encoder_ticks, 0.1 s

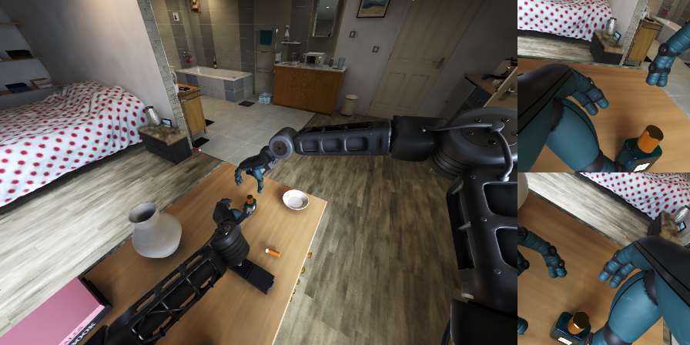R joints -42 130 32 96 122 -34 4, 608 -292 140, -4 9 -99, 93 37 0, 71, tips 15 4 125, 24 90 125, 6 90 125, -10 40 66. L joints 70 2 -83 86 16 -66 131, 584 -222 84, 29 -70 -65, -93 -37 -2, 72, tips 15 -3 124, 24 -90 125, 6 -91 125, -10 -40 66. Torso joints 532. Base. Camera 228 -51 585, 61 -45 -65, -60 -80 0
1565,3528,2413,3135,3436,1656,2088,71,15,4,125,24,90,125,6,90,125,-10,40,66,2849,2068,1106,3023,2234,1292,3534,72,15,-3,124,24,-90,125,6,-91,125,-10,-40,66,532,0,0,2048

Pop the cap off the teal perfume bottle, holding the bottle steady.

1562,3527,2412,3138,3432,1664,2088,71,15,3,124,24,90,125,6,90,125,-10,40,66,2845,2064,1105,3016,2228,1295,3538,72,15,-3,124,24,-90,125,6,-90,125,-10,-40,66,532,0,0,2048
